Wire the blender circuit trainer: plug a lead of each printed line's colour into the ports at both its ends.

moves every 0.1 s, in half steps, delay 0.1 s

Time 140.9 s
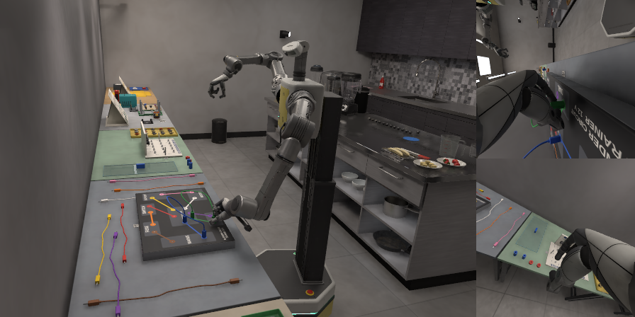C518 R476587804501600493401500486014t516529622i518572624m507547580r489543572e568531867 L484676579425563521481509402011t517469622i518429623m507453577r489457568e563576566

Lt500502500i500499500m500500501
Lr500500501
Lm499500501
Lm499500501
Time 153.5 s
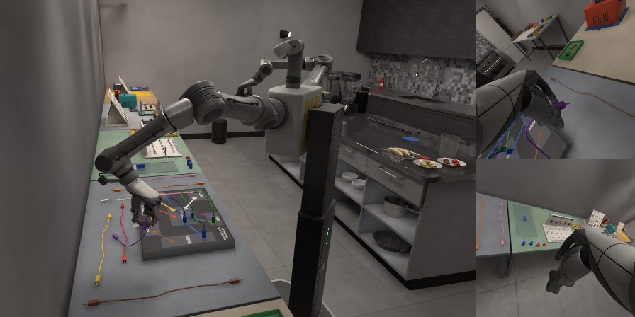C518 R517587770497600494408500540014t516529622i518572624m507547580r489543572e628531775 L438642509498600505402497517001t518463621i520440623m507451568r489453560e483544512

L534468624554488494500t503470485
L534470624554488495500t503470485
L535472622552488495500t504470485
L536472624551488497500t504470485
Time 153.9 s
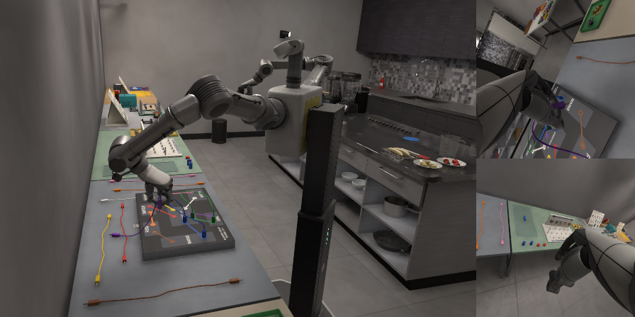C518 R517587770497600494408500540014t516529622i518572624m507547580r489543572e628531775 L444636533500593536400496509001t518463621i520440623m507451568r489453560e487540511

L536472624549488499500t504470485
L536472624547488500500t504470485
L536472624545490500500t504470485
L536474624540490501500t504470485
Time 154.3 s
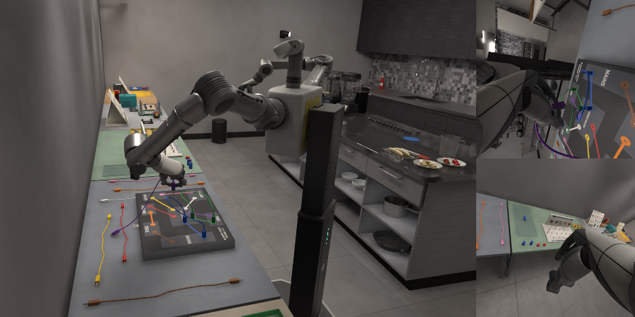C518 R517587770497600494408500540014t516529622i518572624m507547580r489543572e628531775 L451630561496577564400496499001t518463621i520440623m507451568r489453560e490537510

L536478626532492502500t504470485
L534488624522494502500t504470485
L529530607512498500500t504470484
L523576585t504470484
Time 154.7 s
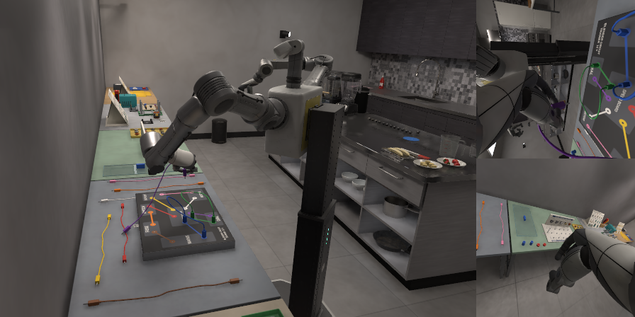C518 R518587770497600494408500540014t516529622i518572624m507547580r489543572e628531775 L458627587492564577400495494001t518463621i520440623m507451568r489453560e490538510

L516610558t504470484e431570520
L510628534t504470484e430574528
L505626517t504470485
L507614507t504470485
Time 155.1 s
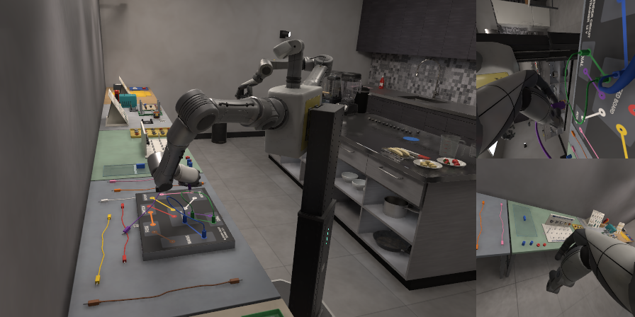C518 R517587770497600494408500540014t516529622i518572624m507547580r489543572e628531775 L460651599493562578400496494001t518463621i520440623m507451568r489453560e476552514

L506584503t504470484
L504554501t504468484i507530478
L502532500t504468484
L502518498t503470486i506528480
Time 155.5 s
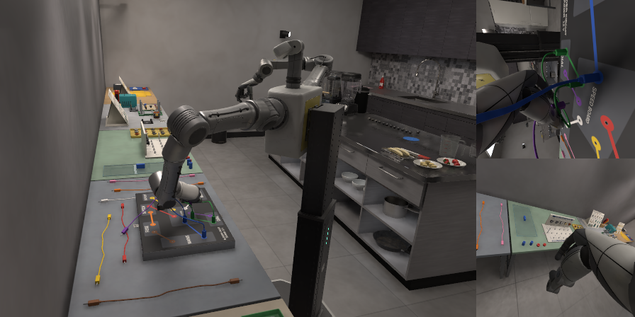C518 R518587770497600494408500540014t516529622i518572624m507547580r489543572e629531774 L460667599493562578400496494001t518463621i519439623m507451568r489453560e469565518

L502508500t502475489i505525484m500499499r500500499
Lt502480492i504520488m500499498r499499498
Lt501485494i503516492
L502498498t501485495r499500500
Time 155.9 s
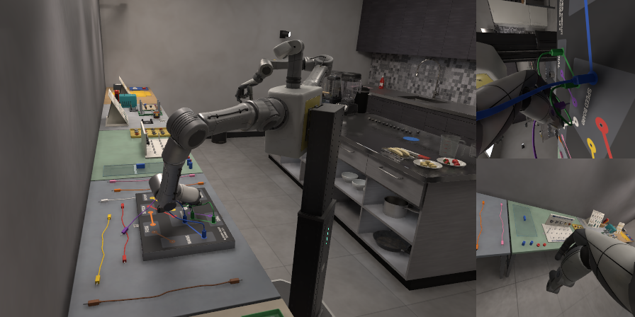C518 R517587770497600494408500540014t516529622i518572624m507547580r489543572e629531774 L460669599493562578400496494001t518463622i520440623m507451566r489452559e468567519

L502500498t501485495m500500501r500500501
L500506498499500504500t501484494
L501510496499500506500t501484494m500501501r501501501
L500510498t501484494
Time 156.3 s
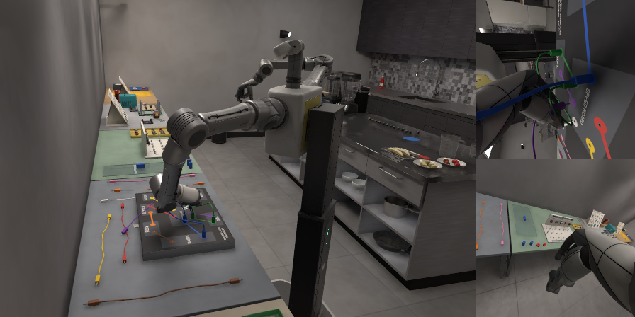C518 R518587770497600494408500540014t516529622i518572624m507547580r489543572e629531774 L460670599492563578400494494002t517463622i519440624m507451567r488453560e468567519

L502506498t501484494
L502506500t501484494
L502506500t501484494m500500501
L502506500t501484494
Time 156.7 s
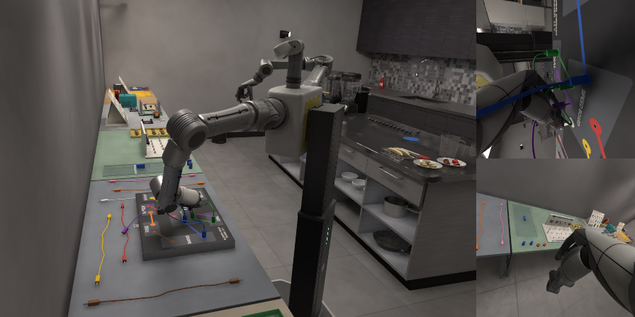C518 R518587770497600494408500540014t516529622i518572624m507547580r489543572e629531775 L460672599491563577400493494001t517463622i519440624m507451567r489454560e468568519

L502506498t501484494
Lt501484494
L502504500t502482493i504518490
Lt502479492i504521488
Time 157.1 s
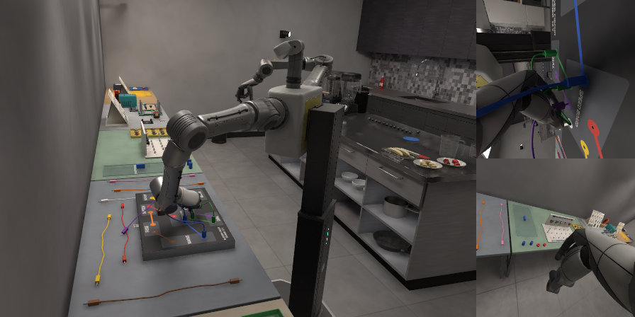C518 R518587770497600494408500540014t516529622i518572624m507547580r489543572e628531775 L460673599491563577400493494001t517463622i519440624m507451568r489454560e468569519

L500504500t502476490i505523485
Lt503473487i506526482
Lt503470485i506528479
Lt504467483i507531476
L500510500t504467483
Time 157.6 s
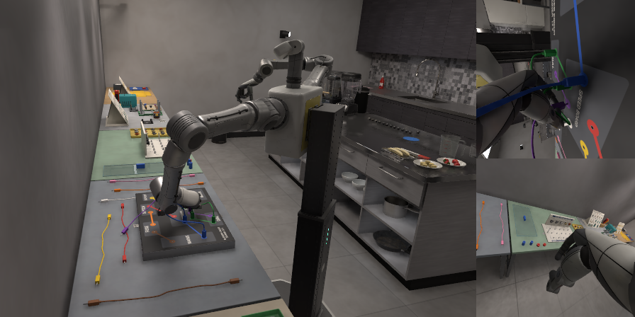C518 R518587770497600494408500540014t516529622i518572624m507547580r489543572e628531775 L460673599491563577400493494001t517463622i519440623m507451568r489454560e468569519

L500518502t504467483
L500520502t504467483
L500520502500498502500t504467483
L500524502t504467483i507531477
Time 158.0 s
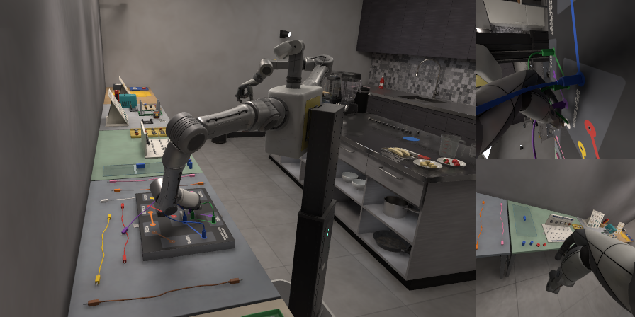C518 R518587770497600494408500540014t516529622i518572624m507547580r489543572e628531775 L460675599491562578400493494001t518463622i519440623m507451568r489454560e467571520

L498520502t504467483
L498520502t504467483
L498518502500500500500t504467484
Lt504467484
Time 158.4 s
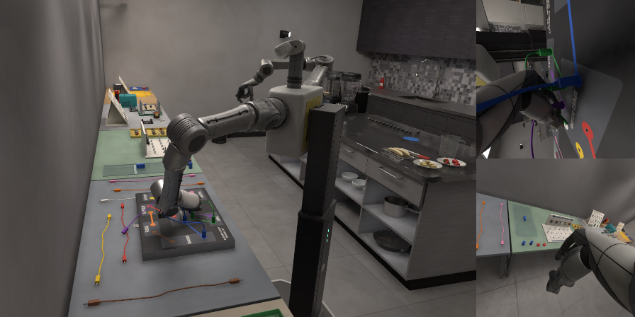C518 R518587770497600494408499540014t516529622i518572624m507547580r489543572e628531775 L460676600490562578400493493001t518463621i519440623m507451568r489454560e467572520

Lt504467483
Lt504467483
L498508500t504467483
L501500496t504467484
L501496496t504467484
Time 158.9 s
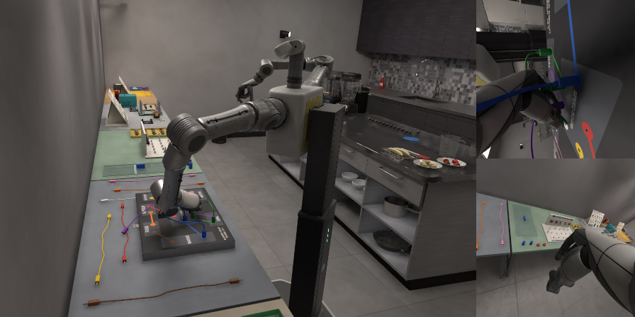C518 R518588770497600494408500540014t516529622i518572624m507547580r489543572e628531775 L460676599491563577400493493001t518463621i519440623m507451568r489454560e467571520

L502496498t504467483
L502500498t504468482
L502502498t504468482
Lt504467482
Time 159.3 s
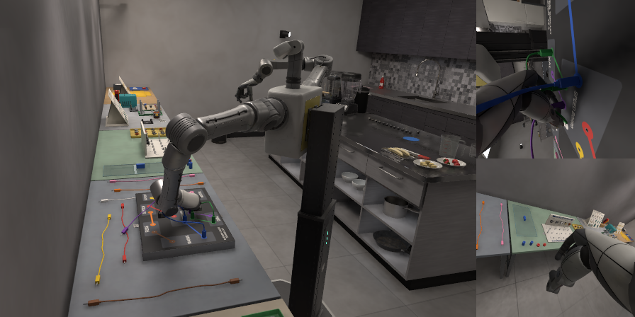C518 R517587770497600494408500540014t516529622i518572624m507547580r489543572e629531774 L460676599491562578400493493000t518462622i519439623m507451568r489454560e468571519

Lt504467482
Lt504467482
Lt504467482
L502498498t504467482
Lt504467482
Lt504467482
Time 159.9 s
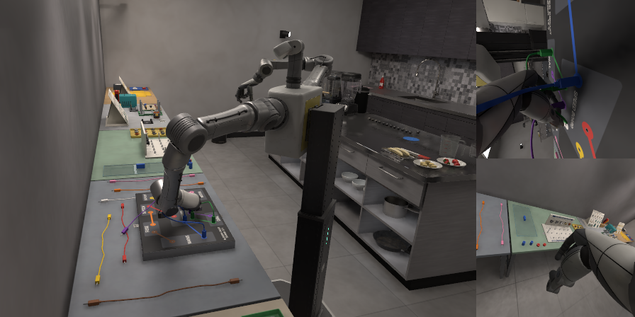C518 R517587770497600494408500540014t516529622i518572624m507547580r489543572e628531775 L460676599491562577400493493000t518462622i519439623m507451568r489454560e468571519

Lt504467482
Lt504468482
L502502498t503474487i506525483m500500502r500501502
Lt501490495i502508494m500501506r500501506
L502504498t499505500i499492500m500500507r500503510
Lt498509500i498488500m500501509
L502502498t499510501i498487501r500501505
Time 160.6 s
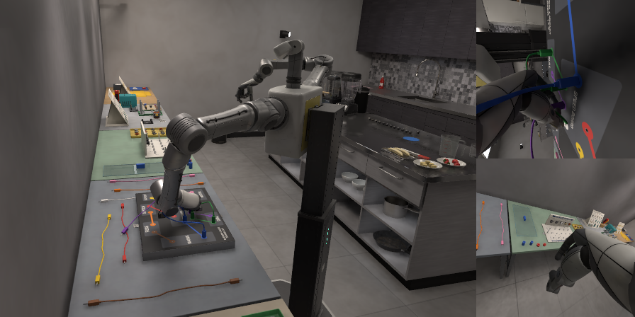C518 R518587770497600494408500540014t516529622i518572624m507547580r489543572e629531774 L460676599490562578400493493001t517463621i519438622m507452573r489455566e468571519

Lt499508501i499492501m500501504r500500502
Lt499505500i500498500m500500502
Li500501500
Lt500499500m500500501
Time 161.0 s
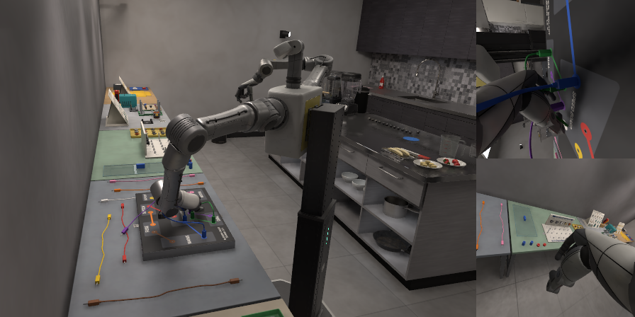C518 R517587770497600494408500540014t516529622i518572624m507547580r489543572e628531774 L460677599490562578400493493017t516473622i518426623m507453579r489457571e468571519

Lt501497500
hold
hold
L503486484
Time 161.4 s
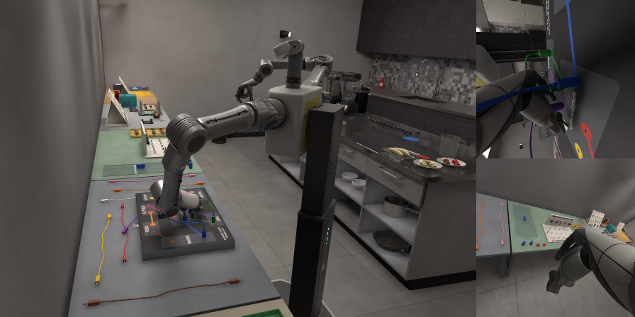C518 R517587770497600494408500540014t516529622i518572624m507547580r489543572e629531774 L460676599490562578400493493015t516471622i518427623m507453580r489457571e468571519

L506468467
L509442451
L510416445
L506390456
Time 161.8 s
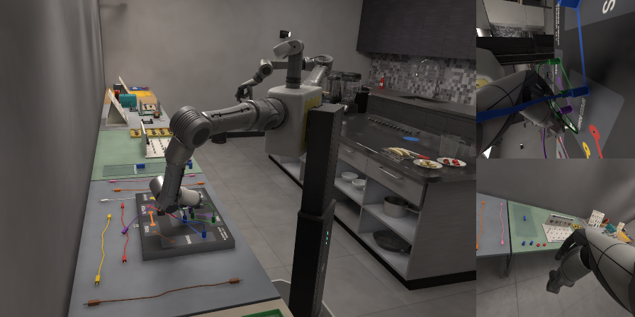C518 R517587770497600494408500540014t516529622i518572624m507547580r489543572e629531774 L461668591490563577400493493015t516471622i518427623m507453580r489457571e472565516

L504372476
L503364492
L502364498
L502370498
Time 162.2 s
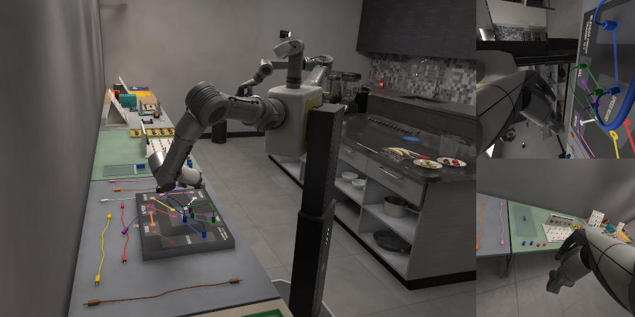C518 R518587770497600494408500540014t516529622i518572624m507547580r489543572e628531775 L462641587490563577401492493014t516471622i518427623m507453580r489457571e484545511

L500376498
L500406498
L502438498
L500466498
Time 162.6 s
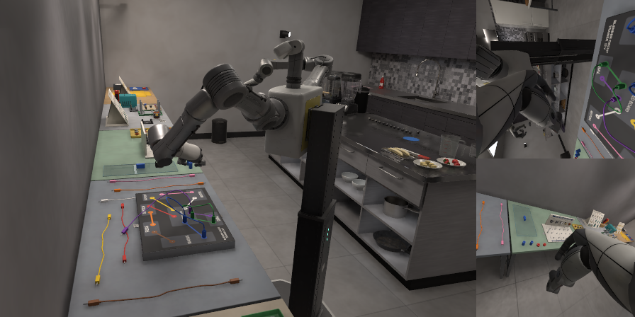C518 R518587770497600494408500540014t516529622i518572624m507547580r489543572e628531775 L462618586490563577401492493014t516471622i518427623m507453580r489457571e497531509

L500478500e509502496
hold
L502494500
hold
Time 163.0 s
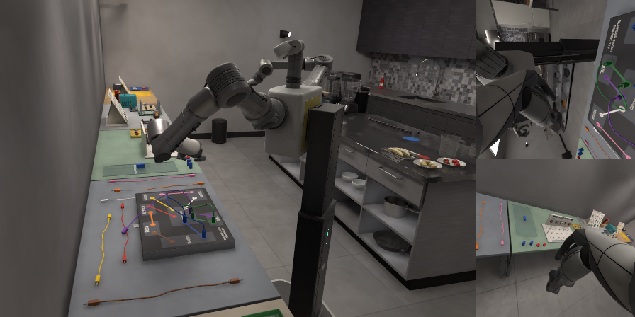C518 R517587770497600494408500540014t516529622i518572624m507547580r489543572e628531775 L462615586490562578400493493014t516471622i518427623m507453580r489457571e499531509

hold
L497494504492492499500
L492486509484482497500
L485476518474472495500
L480468523469466492500
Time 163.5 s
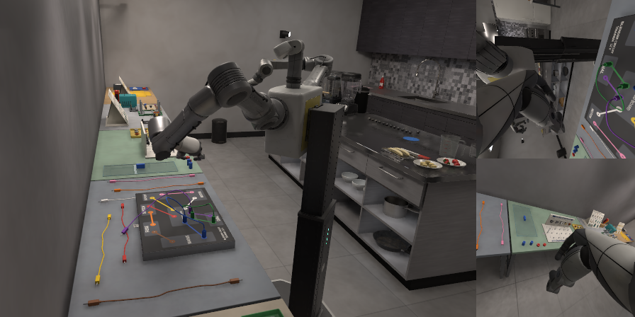C518 R517587770497600494408500540014t516529622i518572624m507547580r489543572e628531775 L460614587487567573401494488014t516471622i518427623m507453580r489457571e500530509

L475464526465462490500
L473466528464458485500
L473468526466458484500
L473470524469460482500
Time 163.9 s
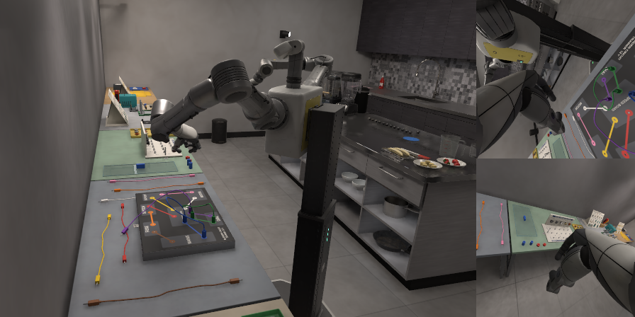C518 R518587770497600494408500540014t516529622i518572624m507547580r489543572e628531775 L455608591476584549407495463014t516471622i518427623m507453580r489457571e500529510

L473470524469460478500
L473472524470458476500
L471472523470458472500
L467470523471456468500
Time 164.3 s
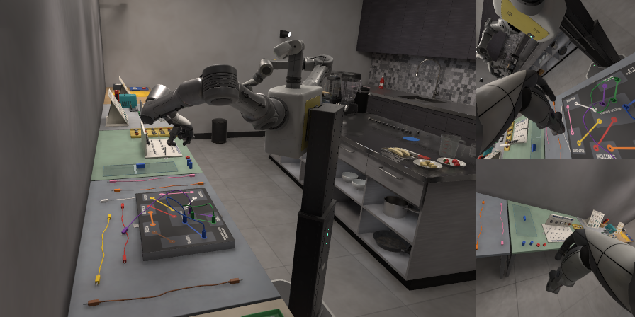C518 R518587770497600494408500540014t516529622i518572624m507547580r489543572e628531775 L449603595479596520421496438014t516471622i518427623m507453580r489457571e492533511

L465468524472454464500
L463468526474452463500
L460468527477450459500
L459468525479452458500
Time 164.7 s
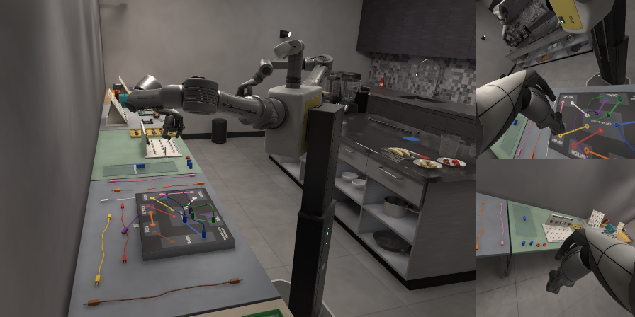C518 R517587770497600494408500540014t516529622i518572624m507547580r489543572e628531775 L442596600502600497445498417014t516471622i518427623m507453580r489457571e477542516

L459468523485454459500
L464468522489458461500
L473476515494468468500
L484486507496478479500
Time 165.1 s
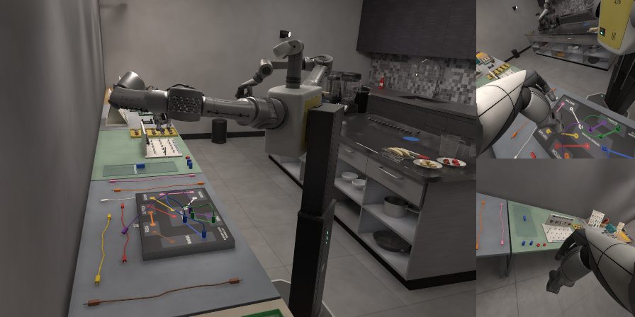C518 R517587770497600494408500540014t516529622i518572624m507547580r489543572e629530774 L434589605535593491476500403014t516471622i518427623m507453580r489457571e465549524

L493492503498488489500
hold
hold
hold
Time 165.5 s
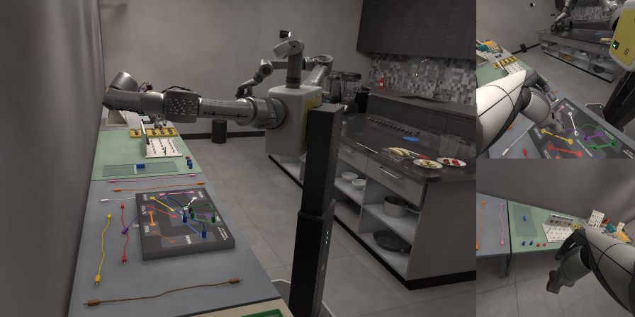C518 R518587770497600494408500540014t516529622i518572624m507547580r489543572e629530774 L431587606545589493486500401014t516471622i518427623m507453580r489457571e463551526

hold
hold
L502500498
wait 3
B499501503
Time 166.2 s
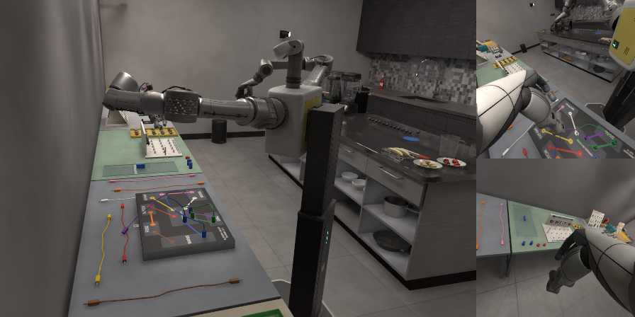C518 R518587770497600494408500540014t516529622i518572624m507547580r489543572e629530774 L431588606545589493486500401014t516471622i518427623m507453580r489457571e463551526

B496506510
B490512521
L504500491 B485519533
B480524544
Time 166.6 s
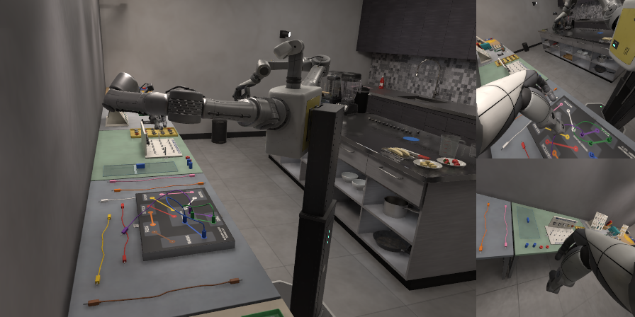C518 R513588764497600493407500536014t516529622i518572624m507547580r489543572e625530773 L434588597545589495490499401014t516471622i518427623m507453580r489457571e467551519

B475530554
B470534563
B467538569
B465540574
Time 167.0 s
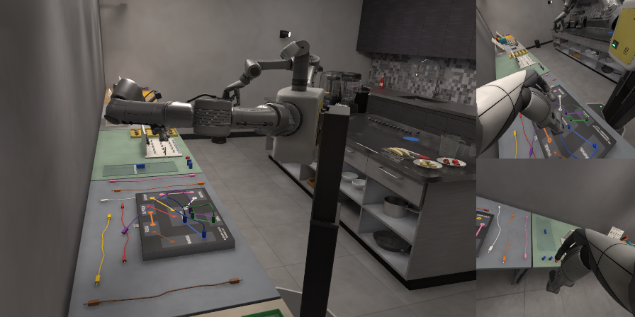C518 R496587734498600493402500520014t516529622i518572624m507547580r489543572e607530763 L446588556545589503506500400014t516471622i518427623m507453580r489457571e490550488

B463542578
B462542581
B461543581
B463542578
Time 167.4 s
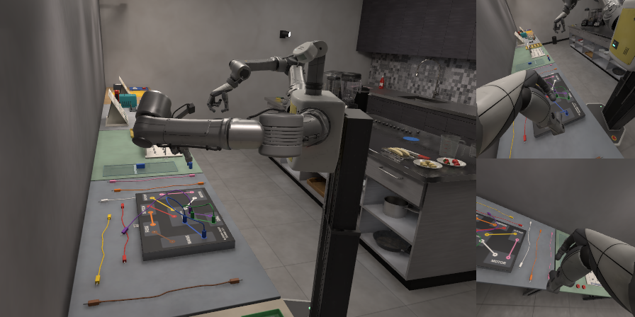C518 R482587689500600493400500497014t516529622i518572624m507547580r489543572e584530744 L475588504543589513529500404014t516471622i518427623m507453580r489457571e532550450

B464540576
B467538571
L501496506500500500500 B470534564
B474530555
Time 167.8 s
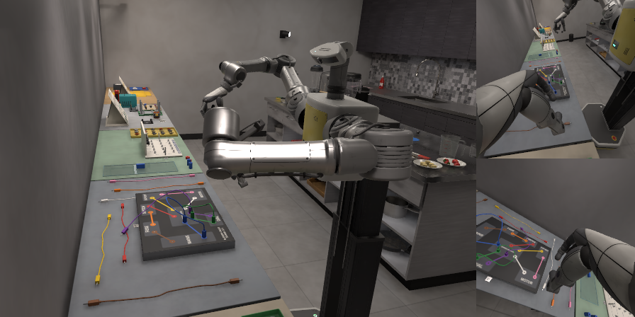C518 R479587646501600494403500476014t516529622i518572624m507547580r489543572e565530721 L512588463539589523549500413014t516471622i518427623m507453580r489457571e580551422

B479525547
B484520535
B489513524
B494507512
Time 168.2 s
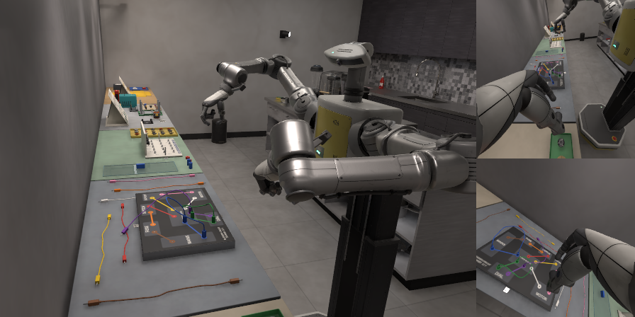C518 R482587620502600494407500464014t516529622i518572624m507547580r489543572e556531704 L537588444536589528560501420014t516471622i518427623m507453580r489457571e613551411

hold
hold
hold
hold
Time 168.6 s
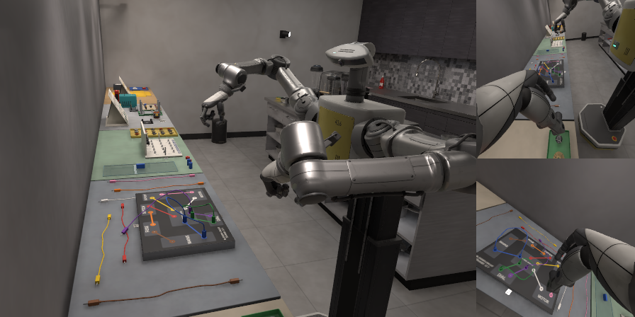C518 R481588619502600493407500462014t516529622i518572624m507547580r489543572e555531701 L539588443536589528561500421014t516471622i518427623m507453580r489457571e618551409

hold
hold
R503498496496502499500
R498500487489506494500
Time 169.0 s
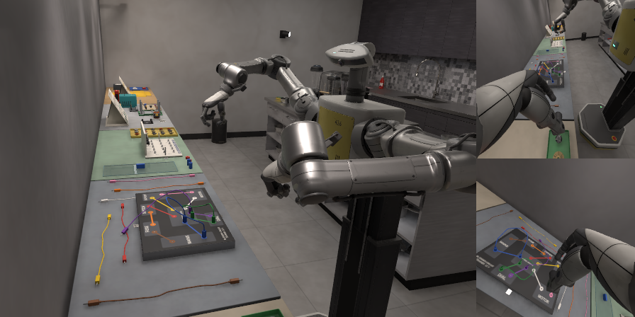C518 R482587618502600493407499463014t516529622i518572624m507547580r489543572e556530701 L540588442536589528561500421014t516471622i518427623m507453580r489457571e619551409

R496500475480510488500
R495498462468516484500
R493492450458522476500
R488486441447528468500
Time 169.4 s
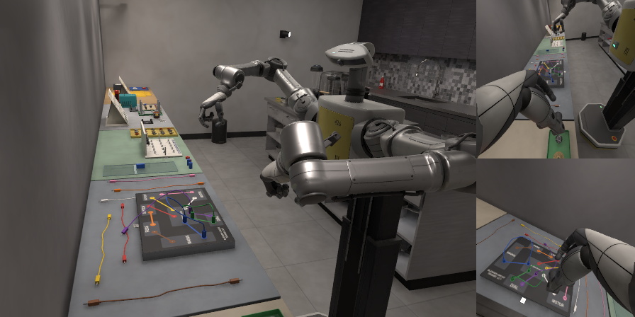C518 R481587609512595471404504473014t516529622i518572624m507547580r489543572e551535701 L539588443536589528561500421014t516471622i518427623m507453580r489457571e619551409

R480480431438534460500
R470474430431542453500
R458468431423548443500
R442464437417554432500
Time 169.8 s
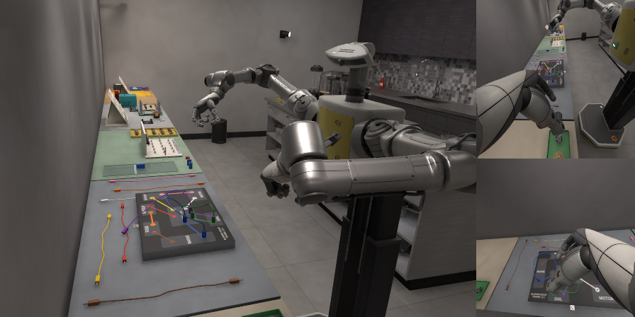C518 R476581594524568431404526491014t516529622i518572624m507547580r489543572e544541701 L539588443536589528561500421014t516471622i518427623m507453580r489457571e619551409

R426462448413556421500e443582488
R407468461408560410500e440596481
R389484476406562400500e441608475
R372508487404560389500
